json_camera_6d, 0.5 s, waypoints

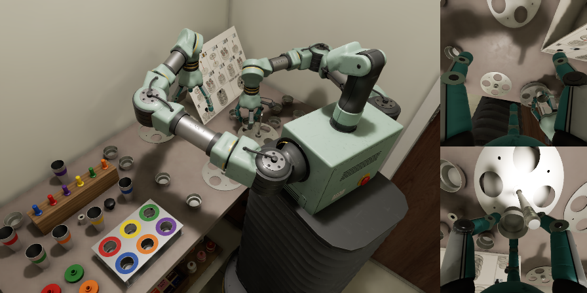R 118 -104 1334, 0 71 70, -84 38 -39, 48, tips 0 -33 146, 27 16 147, -27 16 146. L -108 -167 1207, -4 70 72, -10 -72 69, 142, tips 0 79 147, 70 -41 147, -70 -40 147. Base. Camera 969, 4 -69 -72
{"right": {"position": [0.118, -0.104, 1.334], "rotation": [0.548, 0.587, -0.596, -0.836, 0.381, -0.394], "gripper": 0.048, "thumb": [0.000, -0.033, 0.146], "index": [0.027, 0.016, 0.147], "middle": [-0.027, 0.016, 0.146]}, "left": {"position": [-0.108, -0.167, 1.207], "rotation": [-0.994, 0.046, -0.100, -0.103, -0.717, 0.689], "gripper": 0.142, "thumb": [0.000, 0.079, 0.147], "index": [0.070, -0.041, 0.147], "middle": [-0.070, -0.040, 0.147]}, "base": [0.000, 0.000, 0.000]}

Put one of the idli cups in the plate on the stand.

{"right": {"position": [0.117, -0.095, 1.344], "rotation": [0.548, 0.581, -0.602, -0.836, 0.385, -0.390], "gripper": 0.033, "thumb": [0.000, -0.026, 0.145], "index": [0.018, 0.010, 0.144], "middle": [-0.018, 0.011, 0.144]}, "left": {"position": [-0.108, -0.167, 1.207], "rotation": [-0.994, 0.046, -0.101, -0.103, -0.717, 0.689], "gripper": 0.142, "thumb": [0.000, 0.082, 0.147], "index": [0.071, -0.041, 0.146], "middle": [-0.070, -0.040, 0.147]}, "base": [0.000, 0.000, 0.000]}
